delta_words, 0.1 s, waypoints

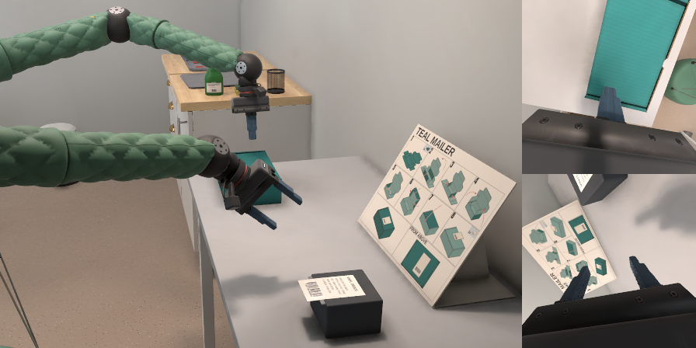R 48 542 1191, 75 65 12, -66 75 6, 71. L -28 559 1795, 6 97 -23, -98 1 -22, 0. Base. Camera 700, 0 36 93, 100 0 0

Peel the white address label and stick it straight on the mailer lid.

R left 4 down 3 near 86 tipnear 4 ccw 3 tipright 1 L right 6 away 5 tipaway 1 cw 2 tipleft 1 open 1 B500500500
